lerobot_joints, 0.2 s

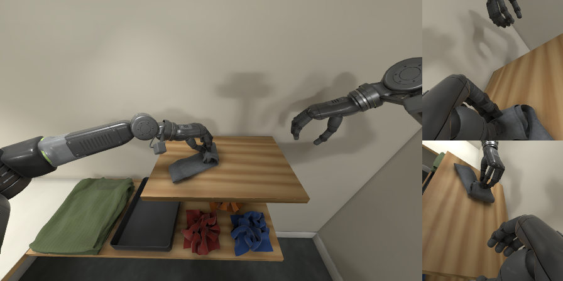R joints 89 65 -59 89 119 -86 -39, 444 -302 457, 5 12 -99, 34 93 13, 44, tips 15 17 125, 21 77 125, 4 76 126, -12 77 122, -28 79 109. L joints 93 45 -89 104 107 -30 -16, 483 17 381, 17 -41 -90, -34 83 -44, 2, tips 13 -37 125, 21 -53 126, 4 -55 127, -13 -47 122, -28 -49 109. Torso joints 399. Base. Head 0 35. Camera 80 -1 707, 81 0 -58, 0 -100 0
{"right_j1.pos": 88.7, "right_j2.pos": 65.4, "right_j3.pos": -58.9, "right_j4.pos": 89.4, "right_j5.pos": 119.4, "right_j6.pos": -86.0, "right_j7.pos": -39.2, "right_grip.pos": 46, "right_thumb_x.pos": 15.5, "right_thumb_y.pos": 17.2, "right_thumb_z.pos": 124.5, "right_index_x.pos": 21.2, "right_index_y.pos": 76.5, "right_index_z.pos": 125.5, "right_middle_x.pos": 3.8, "right_middle_y.pos": 76.3, "right_middle_z.pos": 125.6, "right_ring_x.pos": -12.5, "right_ring_y.pos": 77.0, "right_ring_z.pos": 122.0, "right_little_x.pos": -28.0, "right_little_y.pos": 79.1, "right_little_z.pos": 109.2, "left_j1.pos": 93.3, "left_j2.pos": 44.8, "left_j3.pos": -88.8, "left_j4.pos": 104.3, "left_j5.pos": 107.2, "left_j6.pos": -30.5, "left_j7.pos": -16.2, "left_grip.pos": 2, "left_thumb_x.pos": 13.1, "left_thumb_y.pos": -37.2, "left_thumb_z.pos": 125.0, "left_index_x.pos": 20.8, "left_index_y.pos": -53.2, "left_index_z.pos": 126.4, "left_middle_x.pos": 4.2, "left_middle_y.pos": -55.0, "left_middle_z.pos": 126.7, "left_ring_x.pos": -12.7, "left_ring_y.pos": -47.4, "left_ring_z.pos": 122.0, "left_little_x.pos": -27.7, "left_little_y.pos": -48.8, "left_little_z.pos": 109.2, "t1.pos": 398.9, "forward.pos": 0.0, "left.pos": 0.0, "turn_left.pos": 0.0, "pan.pos": 0.1, "tilt.pos": 35.4}

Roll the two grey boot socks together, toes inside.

{"right_j1.pos": 88.7, "right_j2.pos": 65.3, "right_j3.pos": -58.9, "right_j4.pos": 89.4, "right_j5.pos": 119.4, "right_j6.pos": -86.0, "right_j7.pos": -39.2, "right_grip.pos": 46, "right_thumb_x.pos": 15.3, "right_thumb_y.pos": 17.5, "right_thumb_z.pos": 124.5, "right_index_x.pos": 20.4, "right_index_y.pos": 75.8, "right_index_z.pos": 125.5, "right_middle_x.pos": 3.7, "right_middle_y.pos": 76.3, "right_middle_z.pos": 125.6, "right_ring_x.pos": -12.5, "right_ring_y.pos": 76.8, "right_ring_z.pos": 122.0, "right_little_x.pos": -27.3, "right_little_y.pos": 79.6, "right_little_z.pos": 109.3, "left_j1.pos": 94.1, "left_j2.pos": 47.8, "left_j3.pos": -92.0, "left_j4.pos": 108.8, "left_j5.pos": 99.9, "left_j6.pos": -24.3, "left_j7.pos": -7.9, "left_grip.pos": 0, "left_thumb_x.pos": 17.7, "left_thumb_y.pos": -61.6, "left_thumb_z.pos": 115.6, "left_index_x.pos": 19.6, "left_index_y.pos": -38.0, "left_index_z.pos": 120.1, "left_middle_x.pos": 4.7, "left_middle_y.pos": -45.9, "left_middle_z.pos": 122.3, "left_ring_x.pos": -12.6, "left_ring_y.pos": -46.8, "left_ring_z.pos": 121.7, "left_little_x.pos": -28.0, "left_little_y.pos": -48.9, "left_little_z.pos": 109.1, "t1.pos": 398.9, "forward.pos": 0.0, "left.pos": 0.1, "turn_left.pos": 0.0, "pan.pos": 0.1, "tilt.pos": 35.4}
